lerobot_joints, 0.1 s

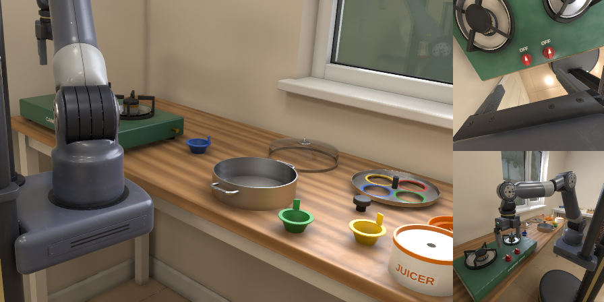R joints -71 44 51 0 85 65, 246 537 1062, 0 0 -100, 10 -100 0, 110. Torso joints 508. Base. Camera -429 -919 1350, 65 68 -33, 74 -67 5
{"j1.pos": -70.8, "j2.pos": 44.3, "j3.pos": 50.6, "j4.pos": -0.1, "j5.pos": 84.7, "j6.pos": 65.3, "grip.pos": 100, "t1.pos": 508.2, "forward.pos": 0.0, "left.pos": 0.0, "turn_left.pos": 0.0}

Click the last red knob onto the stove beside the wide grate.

{"done": true}
